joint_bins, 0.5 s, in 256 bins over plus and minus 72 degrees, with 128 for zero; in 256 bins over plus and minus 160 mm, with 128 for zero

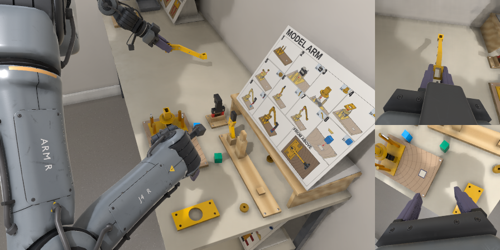R joints -13 55 -29 125 -48 -40 -114, 276 -203 114, 22 32 -92, 62 -78 -12, 80. L joints 55 82 -122 114 27 -25 75, 394 398 148, 74 -9 -67, -12 -99 0, 22. Torso joints 562. Base. Camera 140 -680 793, 21 67 -71, 95 -30 1

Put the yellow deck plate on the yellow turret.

109 137 136 127 153 121 138 217 128 128 128 128 128 128 128 1 127 128 128 128
